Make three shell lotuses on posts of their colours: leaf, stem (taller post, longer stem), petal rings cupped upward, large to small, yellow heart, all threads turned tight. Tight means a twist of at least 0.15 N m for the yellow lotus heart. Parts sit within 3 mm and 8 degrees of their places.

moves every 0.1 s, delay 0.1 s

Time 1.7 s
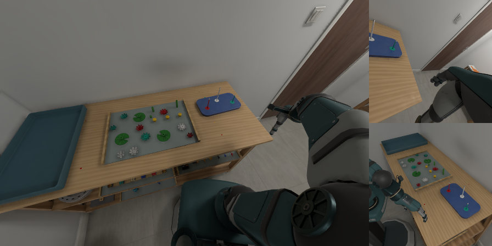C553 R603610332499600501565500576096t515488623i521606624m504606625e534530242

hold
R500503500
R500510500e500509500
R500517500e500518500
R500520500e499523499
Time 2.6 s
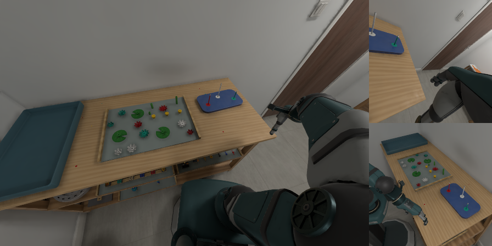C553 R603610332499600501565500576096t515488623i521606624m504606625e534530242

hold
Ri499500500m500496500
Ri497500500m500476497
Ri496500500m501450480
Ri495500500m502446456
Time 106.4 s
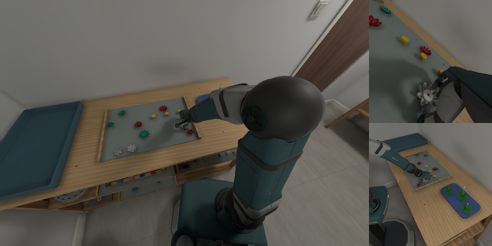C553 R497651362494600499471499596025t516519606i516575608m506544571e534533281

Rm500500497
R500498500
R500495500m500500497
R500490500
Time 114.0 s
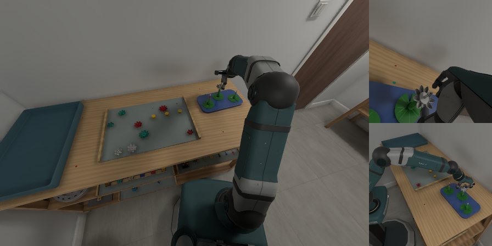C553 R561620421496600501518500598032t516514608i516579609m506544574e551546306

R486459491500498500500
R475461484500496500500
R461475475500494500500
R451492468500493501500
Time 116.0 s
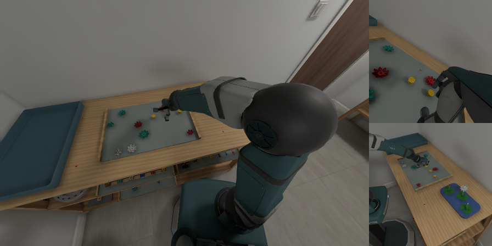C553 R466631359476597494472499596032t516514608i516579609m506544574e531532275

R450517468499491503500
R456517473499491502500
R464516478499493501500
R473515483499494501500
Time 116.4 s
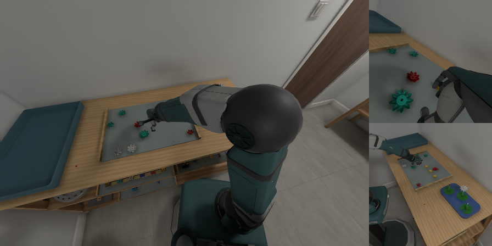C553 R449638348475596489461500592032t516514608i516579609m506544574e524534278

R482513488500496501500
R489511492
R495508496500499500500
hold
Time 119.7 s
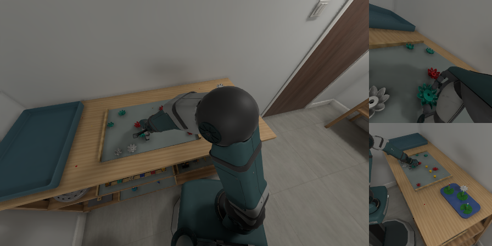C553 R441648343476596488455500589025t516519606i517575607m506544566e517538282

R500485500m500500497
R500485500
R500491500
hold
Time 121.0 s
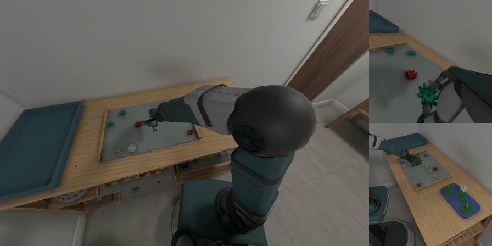C553 R460634352474596492469500595025t516519606i517575607m506544563e531532274

R560489530500513499500
R561488530500513498500
R561488531500513498500
R561489531501514498500
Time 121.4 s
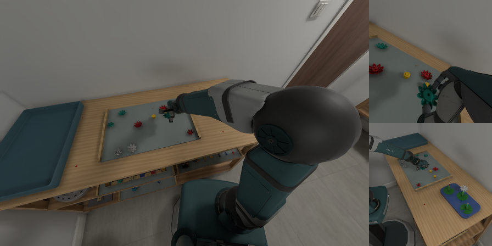C553 R483629364475597496487500599025t516519606i517575607m506544563e537531272

R562489530501514498500
R562489530500513498500
R562488530500513498500
R562488531500513498500
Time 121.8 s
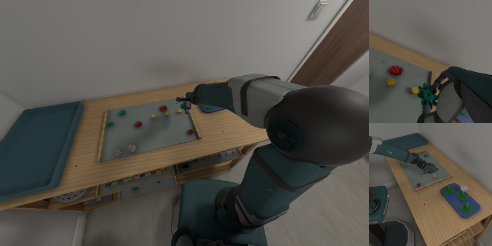C553 R504625374476597501504500600025t516519606i517575607m506544563e540530272

R562489530500512498500
R563489530500512498500
R562489530500512498500
R562489529500511498500
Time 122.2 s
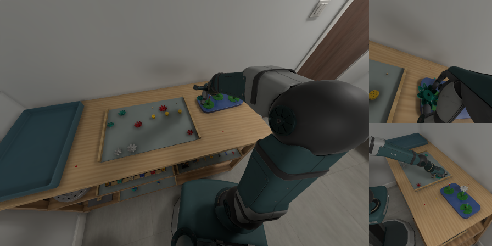C553 R531620388478597505523500597025t516519606i517575607m506544563e544532278

R562489529500511498500
R562489529500510498500
R562489529500510499500
R562490529500510499500
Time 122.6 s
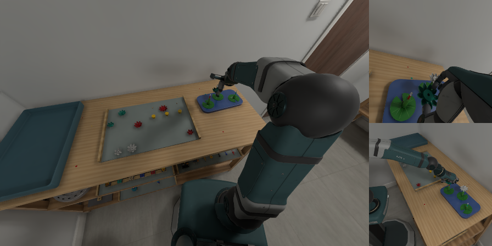C553 R551616398480598507536501593025t516519606i517575607m506544563e547534284

R562493529501509499500
R560499529501508499500
R553511525500507499500
R542523519500506499500
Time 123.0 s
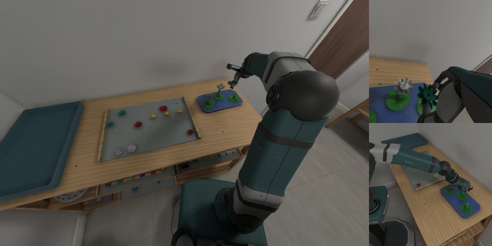C553 R578613411482598509549500587025t516519606i517575607m506544563e556541298

R528530512
R516530506501502500500
R508524503
R503517501
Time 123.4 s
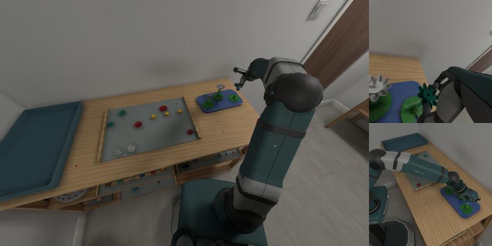C553 R588625416483598510553501585025t516519606i517575607m506544563e560546304

R501510500t501505500m500501500
R501506500
R501503500500500500500
hold
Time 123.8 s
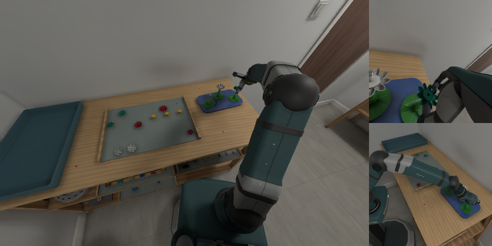C553 R588629416483598510553500585025t516519607i517575607m506545563e560547305

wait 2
R500501499
hold
R500502499
R500504500
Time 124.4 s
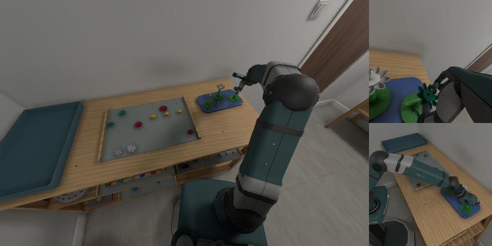C553 R588629416483598510553500585025t516519607i517575607m506545563e560547305

R500506500
R500506500
R500505500
R500505500
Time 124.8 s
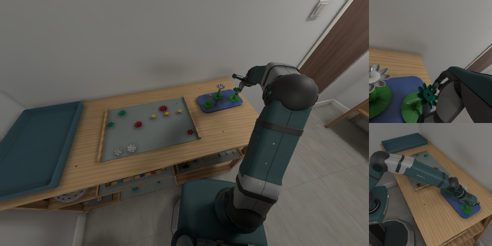C553 R588631416483598510553500585025t516519607i517575607m506545563e561547306

R500506500
R500507500
R500506500
R500506500
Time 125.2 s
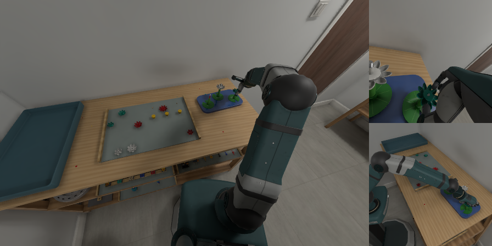C553 R588634416483598510553500585026t516519607i517575607m506545563e561548307

R500506500
R500507500
R500506500
R500506500
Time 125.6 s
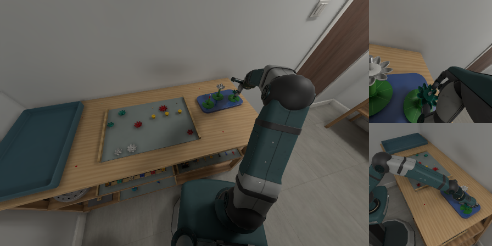C553 R588636416483598510553500585026t516519607i517575607m506545563e561549307

R500506500
R500505500
R500503500
hold
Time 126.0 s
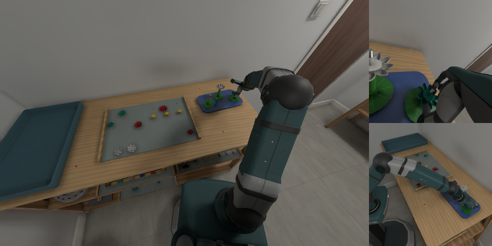C553 R588639416483598510553500585026t516519607i517575607m506545563e561549308

hold
Rt500503500i500496499
Rt500501500i500499500
Rt500499500i500502500
Rt499496502i500504501
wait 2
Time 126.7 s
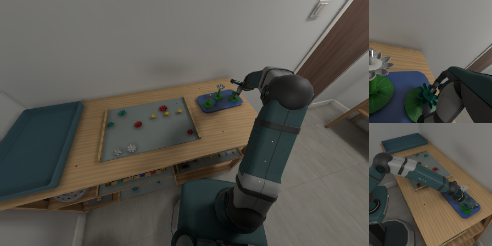C553 R588639416483598510553500585029t516517608i516577608m506545563e561549308

R500499500i499501501m500499503
Rt500499500i499501501m500499507
Rm500498507
Rm500500506
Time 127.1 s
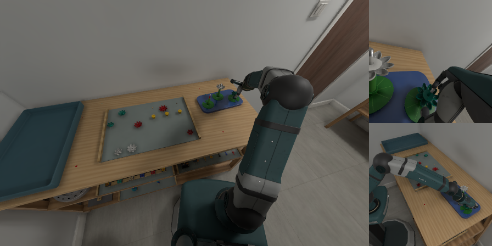C553 R588639416483598510553500585032t516515609i516579609m506544568e561549308

Rm500500505
hold
R500497500
R500490500
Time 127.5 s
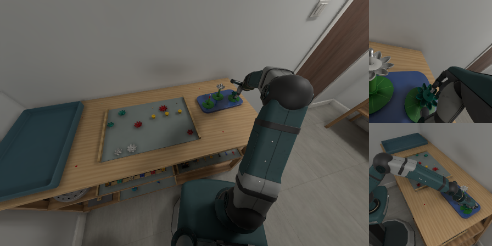C553 R588639416483598510553500585032t516514609i515579609m506543574e561549308

R500480500
R500470500
R499461500
R494452499500499500500
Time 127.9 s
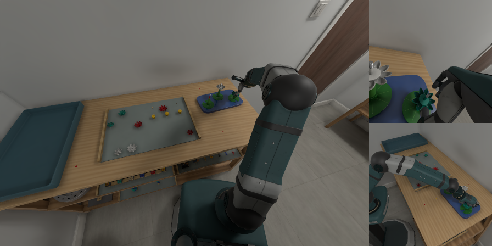C553 R588629416483598510553500585032t516514609i515579609m506543574e560546304

R484449497500498500500
R466457494500495500500
R450472491500493500500
R440492490500491501500
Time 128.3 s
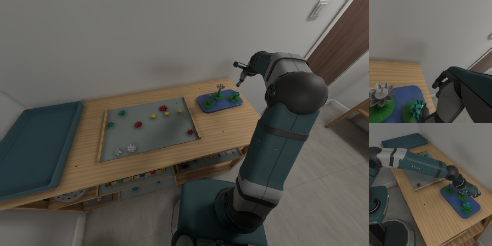C553 R581612415483598510550500587032t516514609i515579609m506543574e557542299

R436507489501492502500
R434516489501492503500
R434518488502493504500
R433519488502493504500
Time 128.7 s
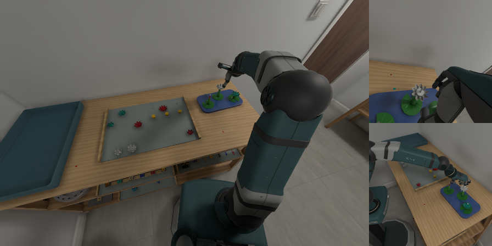C553 R554614409479597509538499592032t516514609i515579609m506543574e548537292

R433518488502493505500
R433518489501493505500
R434518489501494505500
R434518488501494506500
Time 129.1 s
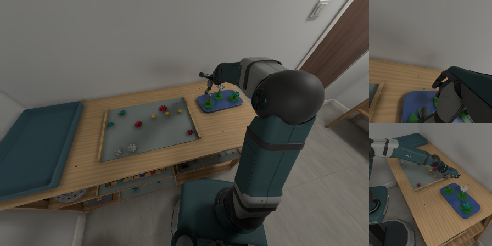C553 R530620405473596510530499595032t516514609i515579609m506543574e543536291

R433518488501493506500
R433518488501493505500
R434518488501493505500
R433518488501492505500
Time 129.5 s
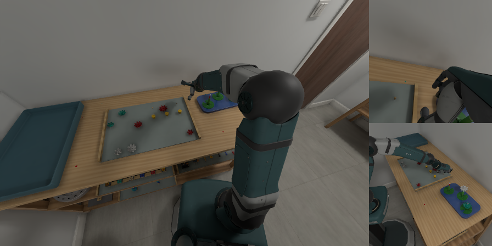C553 R504628401465594508521499598032t516514609i515579609m506543574e536538292

R435519488500492504500
R441518490500492503500
R449517491500493502500
R458516493500494502500
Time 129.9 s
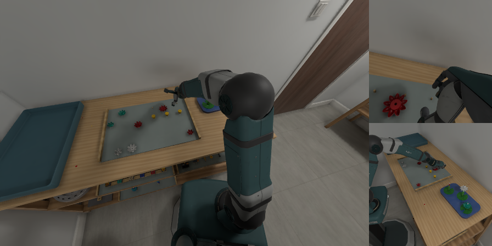C553 R476636396460591504509500600032t516514609i515579609m506543574e526542297

R468516494500495501500
R479513496
R488510497500498501500
R494507498
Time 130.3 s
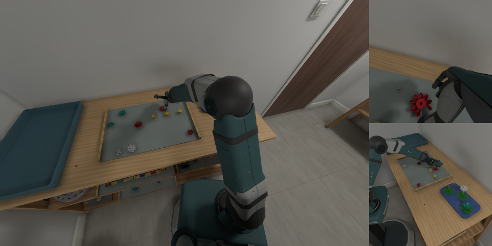C553 R465641394459591501503500600032t516514609i515579609m506543574e522545300

R498505499
hold
hold
R500500500
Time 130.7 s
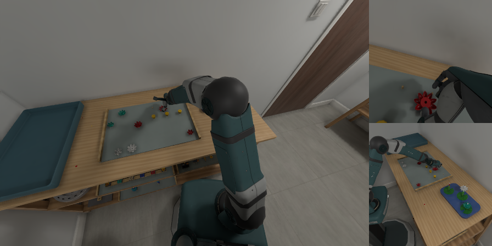C553 R463644394458591501503500600032t516514609i515579609m506543574e521546301

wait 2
R498506500
R496512500500499500500
R495515501
R495513500
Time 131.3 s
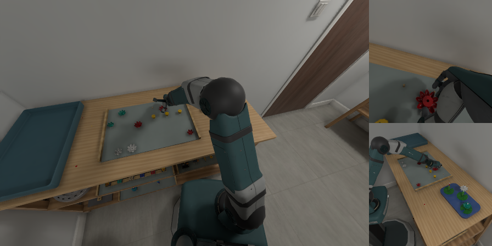C553 R462647394458591501502500600032t516514609i515579609m506543574e520547302

R496509500
R497506500
R499503500
R500501500
